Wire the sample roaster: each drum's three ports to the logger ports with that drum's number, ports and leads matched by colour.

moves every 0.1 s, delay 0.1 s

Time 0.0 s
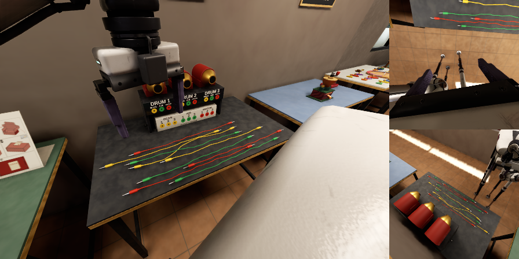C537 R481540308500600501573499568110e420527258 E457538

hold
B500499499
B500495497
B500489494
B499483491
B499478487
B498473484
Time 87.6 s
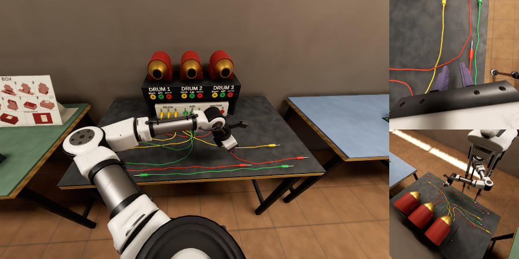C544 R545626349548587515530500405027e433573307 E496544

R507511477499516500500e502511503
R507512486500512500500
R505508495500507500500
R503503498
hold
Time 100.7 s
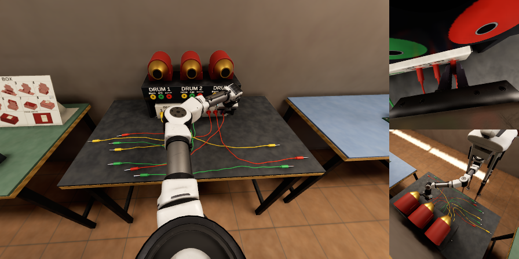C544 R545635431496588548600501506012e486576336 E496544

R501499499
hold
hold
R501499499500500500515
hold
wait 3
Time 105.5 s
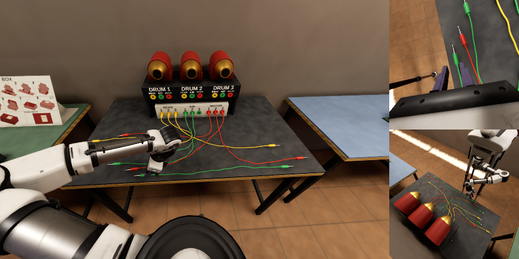C544 R450636326450586498496500600027e415559269 E496544

R489516502500498500500e499506499
R492514502e499505500
R493512500
R495509500
R497506499
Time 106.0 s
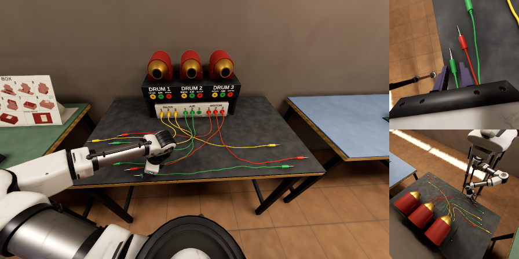C544 R445643327450587496493500600027e414562269 E496544

hold
hold
R500500501500500500473
hold
hold
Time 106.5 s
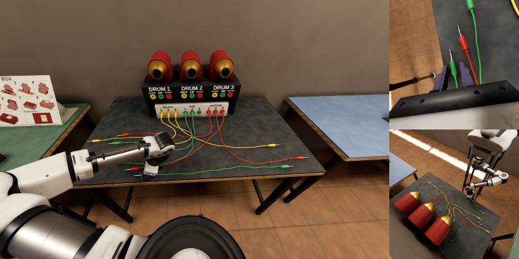C544 R444645327450587496493500600027e414563268 E496544

hold
hold
hold
R501498500
R504489502500502500500
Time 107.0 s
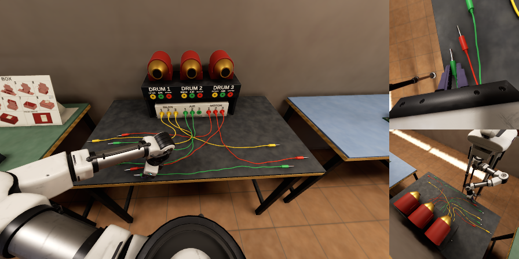C544 R444645327450587496493500600013e414563268 E496544

R508478505500505500500
R509466511500509500500e505480501
R509458518500513500500e506476500
R511458524500517500500e507477502
R514463527500519500500e507481505
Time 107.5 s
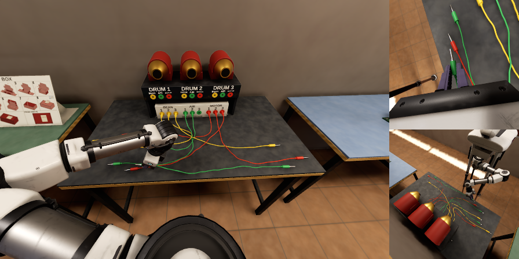C544 R448630333450587504509500600013e416556269 E496544

R519472531500519500500e508486513
R524480534500519500500e509492521
R529487537500519500500e511497528
R533492539500520499500e512500531
R535496541500520499500e514503533
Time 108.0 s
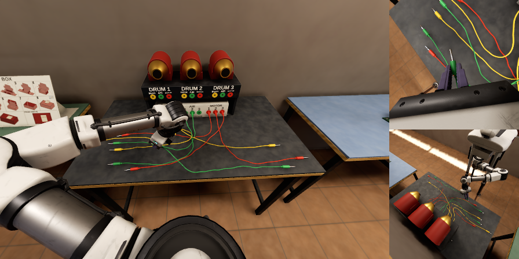C544 R460618350454587520542501591013e421550277 E496544

R537499541501519500500e515504534
R538500541501519500500e517505534
R539500541501519500500e518506533
R539500542500520499500e519508532
R539501541500520499500e520507530
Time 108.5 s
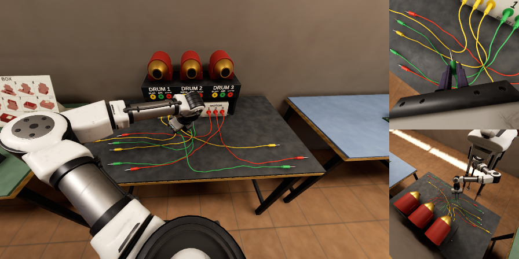C544 R480617372464586535570500571013e429552295 E496544

R538501541500519499500e521508529
R538502540501519500500e521509527
R537504539501520500500e520511525
R534508538501520499500e519512522
R530513536500519499500
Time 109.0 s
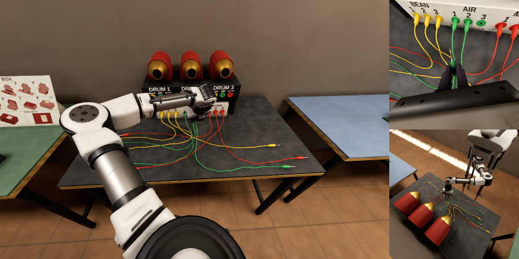C544 R500618393478587545591501542013e440557310 E496544

R525518533500519499500
R516527528501518499500
R507534523501517499500e502523507
R501531520501513500500
R500521518500508500500
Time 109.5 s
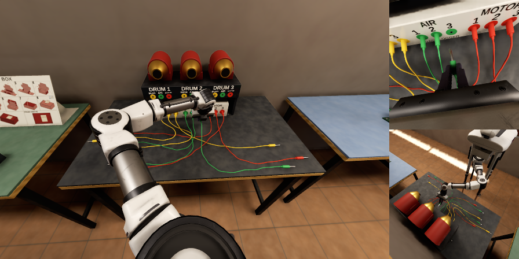C544 R509631408494587549599500511013e446567318 E496544

R499510515
R499503513500501500500
R499500510
R500500507
R500499504
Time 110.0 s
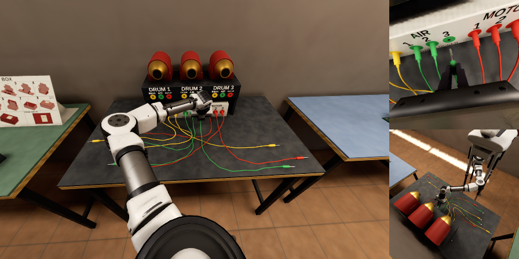C544 R508635415496587550600500507013e449572321 E496544

R500499502
hold
R500500500
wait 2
R500503503499501500500
R500506506
R500505507
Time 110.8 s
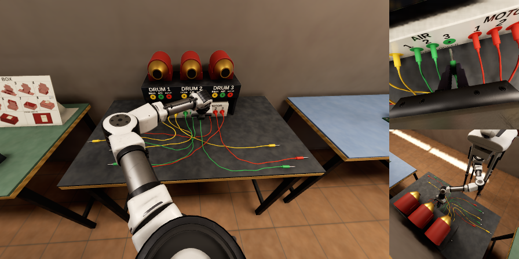C544 R508635416497587549600500506013e449572321 E496544

R500502507
R500499508
R500499509
R499500510e507497504
R499500512e508500505
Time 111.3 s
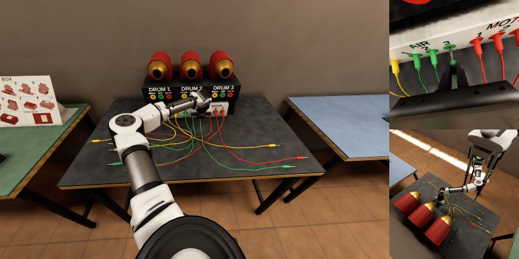C544 R508636420497587549600500506013e452574323 E496544

R499499514e509503506
R499499516e511502507
R499499518
R499499518
R499499516
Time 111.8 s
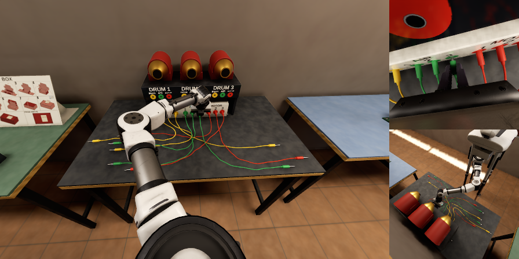C544 R508636427497588547600501506013e457574326 E496544

hold
R500499504
R500499500
R500499499
R500499499
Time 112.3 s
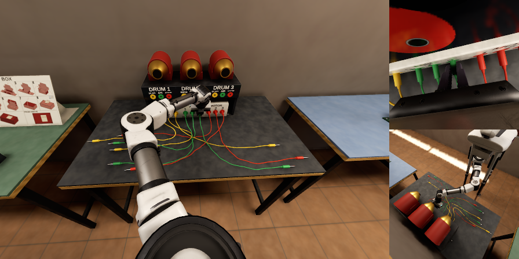C544 R508636428497588548600501506013e458575326 E496544

hold
hold
R500499499500500500514
hold
hold
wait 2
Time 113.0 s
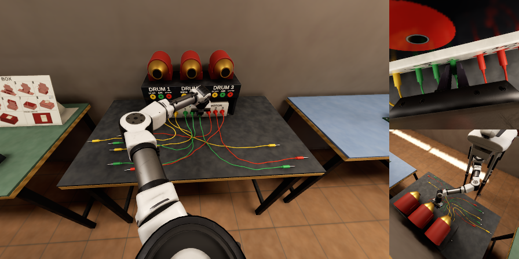C544 R508636428497587548600500506021e457575326 E496544

hold
R501495496500501500500
R504486487500503500500
R510479474500508500500e483483488
R517479461500513500500
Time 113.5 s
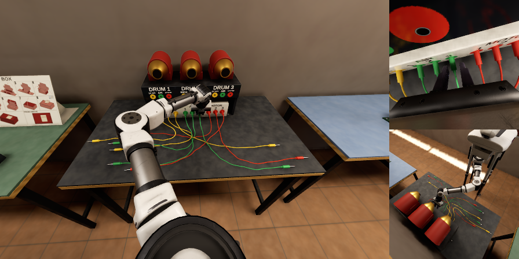C544 R509632424498587549600501503027e455573325 E496544

R523482454500517500500
R528486453500519500500e480489484
R533490454499521500500e486491488
R537493455499521499500e492495493
R540497457500521499500
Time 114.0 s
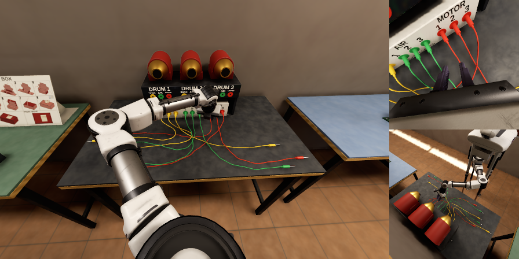C544 R523624401513587547596501471027e445566317 E496544

R543499459500521499500
R544501460499520500500e504502504
R545502460499520500500e509500507
R546503461500521500500e511502509
R546503461500521499500e514506511
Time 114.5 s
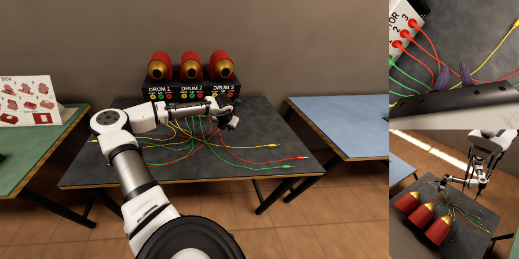C544 R545624380530587539579501439027e446566318 E496544

R546503461499520499500e516504512
R545503461500520500500
R544502461500520500500
R544502460500520499500
R544503461499520499500e528506515
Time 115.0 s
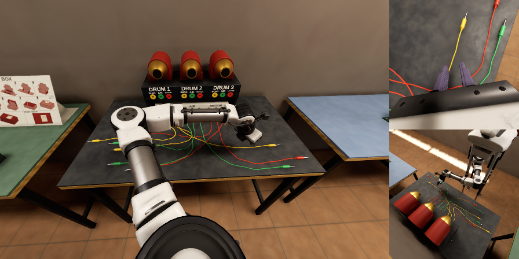C544 R569626360542587526552501415027e455569325 E496544

R545504461499521499500e531503515
R543504462500520500500
R541506464500520500500
R535509471500517499500
R527512481500514499500
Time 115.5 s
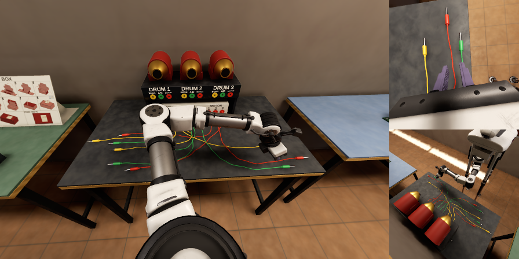C544 R592628341549587509518500402027e471572332 E496544

R517510490500510499500
R509506496
R503503499e504500501
R500501500500500500500e501497500
hold
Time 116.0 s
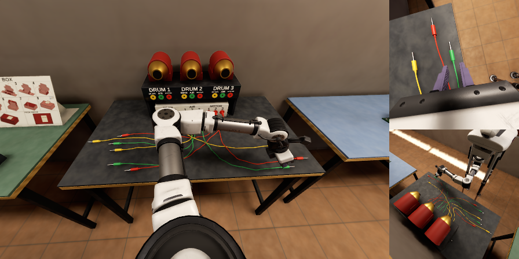C544 R598633337550586504507500400027e479578335 E496544

hold
hold
hold
R505506502
R511512503
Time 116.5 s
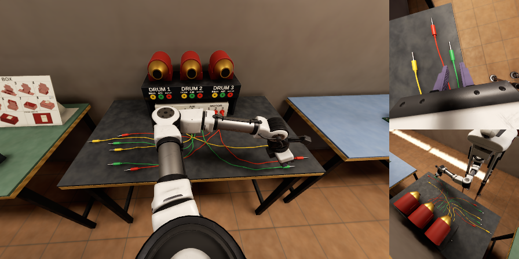C544 R598632337550586504507500400027e478576335 E496544

R515517503
R515518503
R514517502500499500500
R512515502e513506502
R509513501e510503502
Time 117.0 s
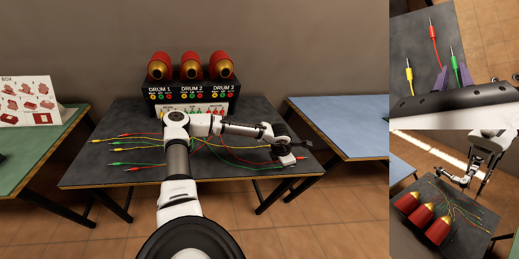C544 R606641338550587504507500400027e485581336 E496544

R506511501
R504507500
R502503500
R501502500
hold
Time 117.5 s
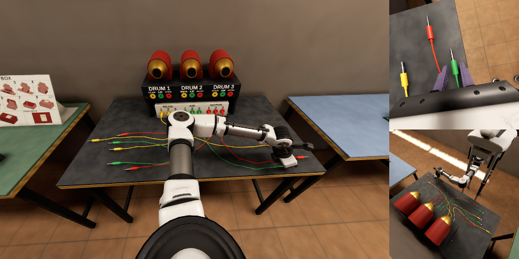C544 R608644339550587504508500400027e489581337 E496544

hold
R500500500500500500473
hold
hold
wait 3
R499498500
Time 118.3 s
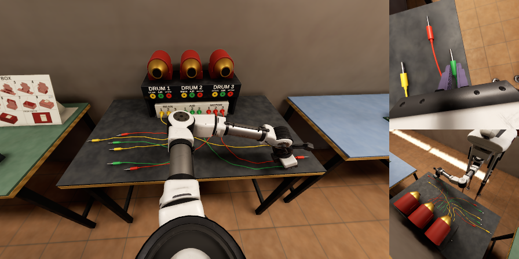C544 R608644339550587504508500400012e489581337 E496544

R495489500500498500500
R491477500500496500500
R489465501500491500500e490478498
R489458502500486501500e491470497
R487458507500482501500e491470496
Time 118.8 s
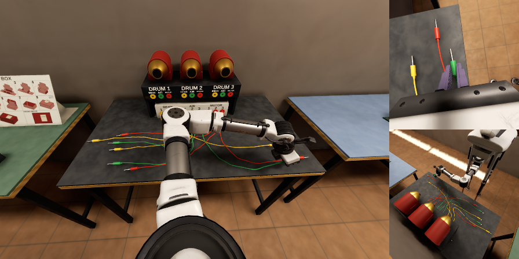C544 R604634339550586508517500401012e486577336 E496544

R483464513500481500500e489473494
R479470521500481500500
R475477525500481500500
R473481529500481500500
R470484532500481501500
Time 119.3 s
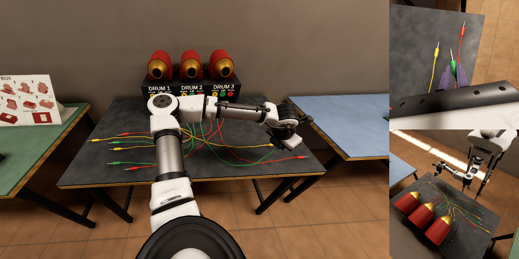C544 R594616348544587524549500413012e479563333 E496544

R469485535500481501500e483487492
R467487536501480500500e483486491
R466489536501480500500e484488491
R466489536500481500500e486491492
R467488537500481500500e488492493
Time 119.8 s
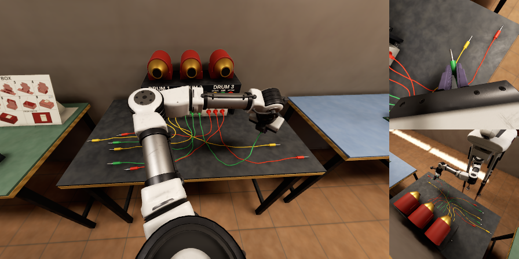C544 R577609366533587538576500435012e469557329 E496544

R466488537500481501500e490491493
R466489536500481501500e493491494
R467489536500481500500e495492495
R468490536501480500500
R468492537501480501500
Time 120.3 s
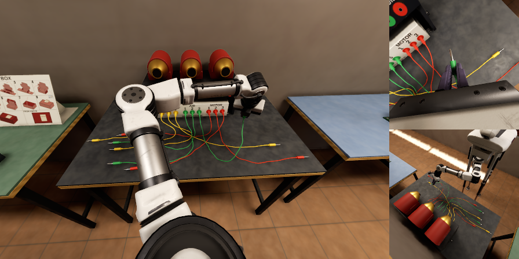C544 R559603385518587546593499464012e464553325 E496544

R470495538500481501500
R474498539500481500500e509498503
R479502540501482500500e514500506
R484505540501484500500e518504509
R489506535500489500500e517507509
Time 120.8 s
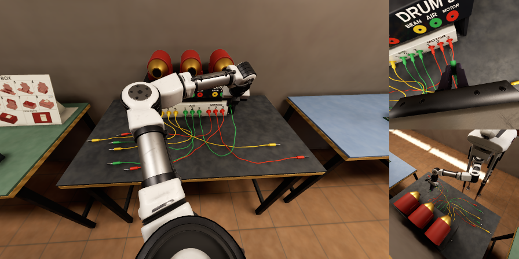C544 R545602405501587550600500498012e468552326 E496544

R494505529500493500500e515506507
R497502520
R499500514
R500499510
R500500507
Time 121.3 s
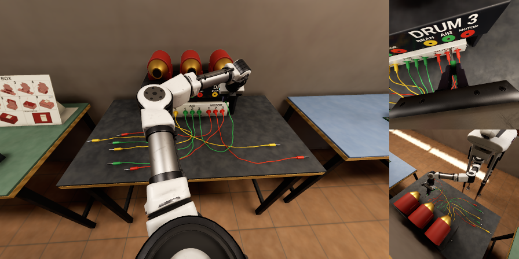C544 R543604417497587549600500507012e474555330 E496544

R500500504
R500500502
hold
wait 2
R500500504
R499500509
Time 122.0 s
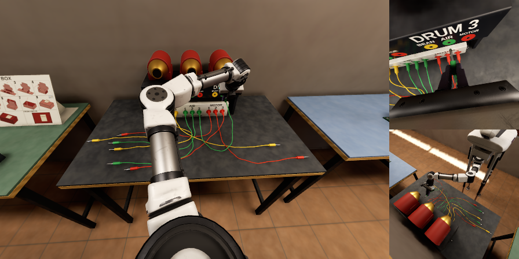C544 R543604419497587550600500507012e476556331 E496544

R499501511499500500500
R499500510
R500499510
R500499512
R499500514
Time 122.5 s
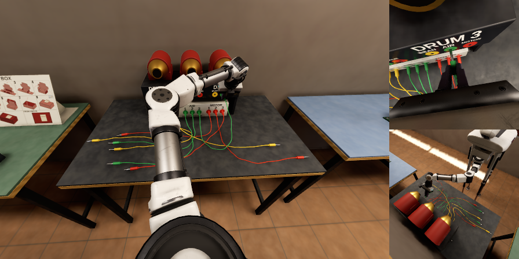C544 R542604423497587549600500507012e479558332 E496544

R499500516
R499499518
R499499519
R499499517
Re504499500
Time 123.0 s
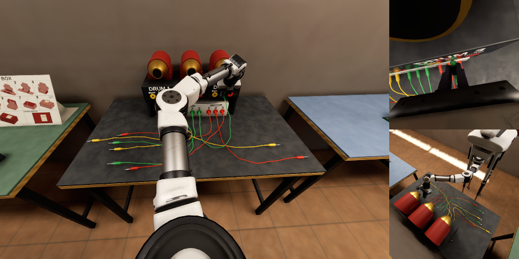C544 R542604430496588547600500507012e485560334 E496544

R500498505
R500499500
R500499499
hold
R500498500
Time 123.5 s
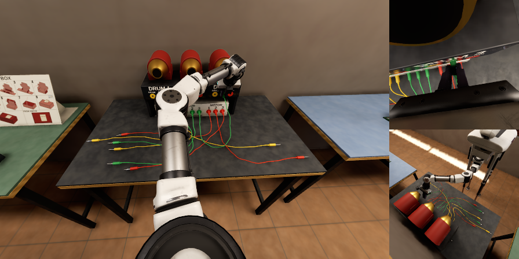C544 R542604430497588548600500507012e484560333 E496544

hold
R500498500501500500515
hold
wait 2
R500499498
R498493491500499500500
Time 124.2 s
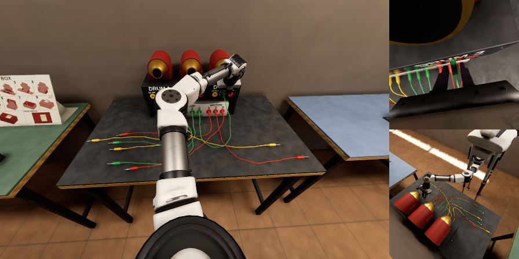C544 R542603430497587549600500507027e484559334 E496544

R496485481500496500500
R490484468500491500500e478480489
R484488457500486500500e473477486
R477495452500483501500e468487486
R472499452500482501500e468497488
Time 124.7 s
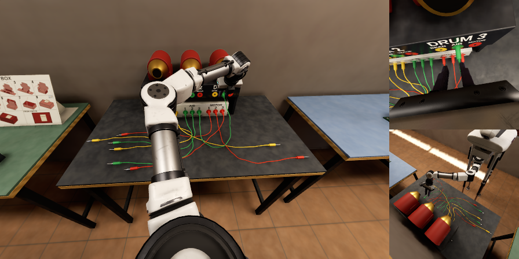C544 R538598418491587549598500518027e476552329 E496544

R467504456499481500500
R463507459499480500500
R459509461499480500500
R457511463499481500500e470495481
R455513465499481500500e471495480
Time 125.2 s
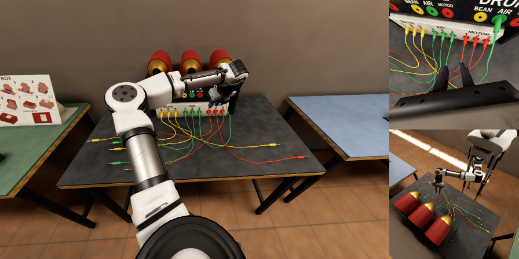C544 R521599395476587543587500549027e459550322 E496544

R455514466500481501500e472496479
R455514466500481501500e472500479
R455514466499481500500e473501478
R455513467499481500500e473501476
R456514467499481500500e474502475
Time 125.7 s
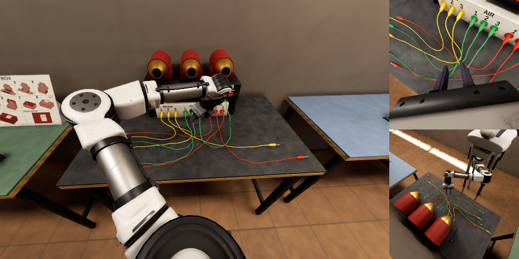C544 R498606377463587533566499575027e443549310 E496544

R456514467499481501500e475502474
R456514466500481501500e475503472
R456513466500481500500e476503470
R457513466500481500500e477503469
R457513467499481500500e479505469
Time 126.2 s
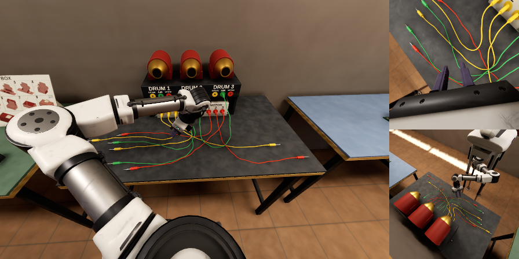C544 R475613360454587519537499593027e430550295 E496544

R457514467499482500500e480505467
R457515467499482501500e484497465
R458516467500481501500e487495466
R461517470500481500500e488501469
R464519475500482500500e488507474
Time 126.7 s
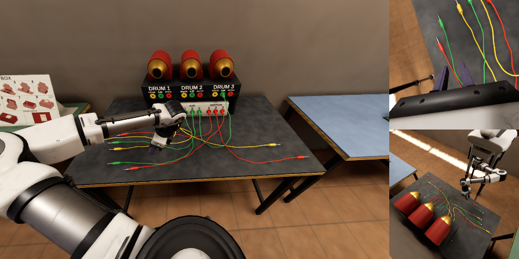C544 R453621343450587502504500600027e421551278 E496544

R472521482500486500500
R481519489500490501500
R490513495500494500500
R495506498500497500500
hold
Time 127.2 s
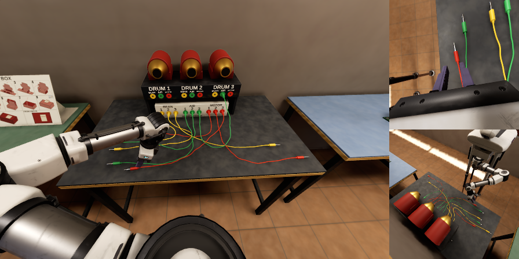C544 R440631334451587491481500598027e416555269 E496544

R500500500
hold
hold
R496506501
R491512502
R488517502
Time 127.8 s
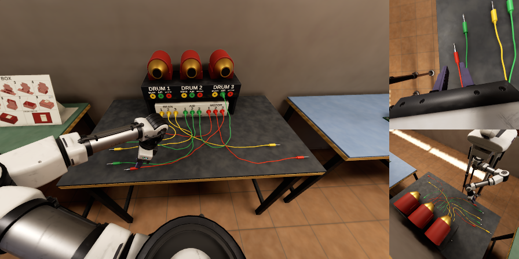C544 R438633334451587491481500598027e416556269 E496544

R487518502500501500500
R488518501e498507498
R490516500e499505499
R492513500
R494510499
